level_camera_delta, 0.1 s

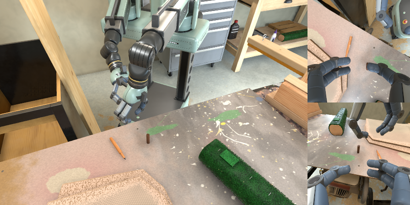R -91 552 582, 41 52 -75, -84 -12 -53, 34, tips 0 -26 129, 12 25 130, -12 25 130. L -79 527 475, -19 98 -7, 64 17 75, 34, tips 0 26 130, 12 -25 131, -12 -25 131. Camera 657, 0 69 72, 100 0 0

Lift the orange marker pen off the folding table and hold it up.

R507521495500500501501t500500500i500500500m500500500 L454523500496519493501t500500500i500500501m500500501
